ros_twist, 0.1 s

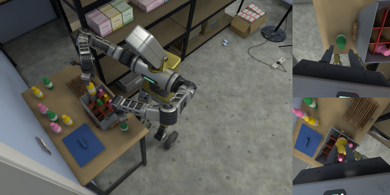R 321 -315 279, 11 -18 -98, -86 -52 0, 25. L 365 -27 159, 0 0 -100, -48 -88 0, 47. Base. Camera 714 424 1295, -42 -32 -85, -58 82 -2

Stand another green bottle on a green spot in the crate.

right_twist: {linear: {x: 0.000, y: -0.001, z: -0.052}, angular: {x: 0.00, y: 0.00, z: 0.00}}
right_gripper: {position: 0.021}
left_twist: {linear: {x: 0.000, y: -0.001, z: -0.045}, angular: {x: 0.00, y: 0.00, z: 0.00}}
left_gripper: {position: 0.047}
cmd_vel: {linear: {x: 0.000, y: 0.000}, angular: {z: 0.00}}
